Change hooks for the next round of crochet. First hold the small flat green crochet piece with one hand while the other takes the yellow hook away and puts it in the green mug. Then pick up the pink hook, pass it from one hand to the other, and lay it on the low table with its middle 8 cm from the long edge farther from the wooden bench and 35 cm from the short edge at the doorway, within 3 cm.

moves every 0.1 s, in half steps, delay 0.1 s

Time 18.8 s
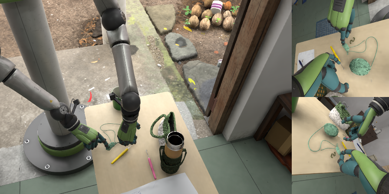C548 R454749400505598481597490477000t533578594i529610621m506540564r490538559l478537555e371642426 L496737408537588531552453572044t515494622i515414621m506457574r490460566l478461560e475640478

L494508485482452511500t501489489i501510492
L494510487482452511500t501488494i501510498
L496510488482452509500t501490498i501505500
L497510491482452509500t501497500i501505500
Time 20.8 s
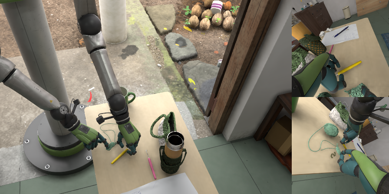C548 R454749400505598481597491477000t533578594i529610621m506540564r490538559l478537555e371642426 L489748397485598485426499568012t517472606i518434608m506457574r490460566l478461560e449649481

hold
L500502500
L502506501500498500500
L504510501e511496493
L506510502500498500500e515496494
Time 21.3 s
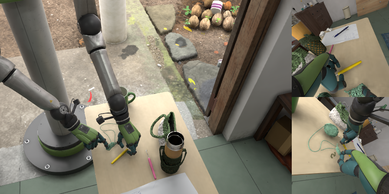C548 R454749400505598481597490477000t533578594i529610622m506540564r490538559l478537555e371642426 L489749397485598485426499567012t517472606i518434608m506457574r490460566l478461560e449649480

L506510502e511496491
L502510501e506494487
L502512501e505494485
R498506499 L498512499e508492484
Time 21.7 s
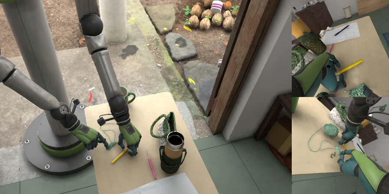C548 R454749400505598481597490477000t533578594i529610622m506540564r490538559l478537555e371642426 L490751397486598485426500567012t517472606i518434608m506457574r490460566l478461560e452647478

L498510499e508492482
Ri500498500 L499500502e496502505
hold
hold
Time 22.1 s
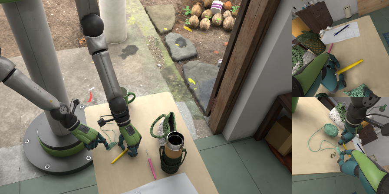C548 R454749400505598481597490477000t533578594i529609622m506540564r490538559l478537555e371642426 L490752397485598485426500567012t517472606i518434608m506457574r490460566l478461560e453647476

hold
Li499499500
hold
Lt500496500i500504500
Ri500497502 Lt500495500
Li500505500
Li500505500
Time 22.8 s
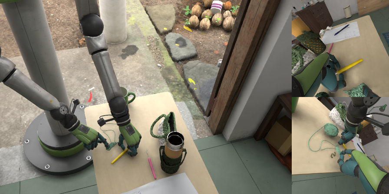C548 R454749400505598481597490477000t533578594i529610621m506540564r490538559l478537555e371642426 L490752397485598485426499567008t517470606i518436608m506457574r490460566l478461560e452647477

Li500505500
R496504501 Lt500499500i501505500
Lt500498500i500505500
R498504499 Lt500497500i500505500
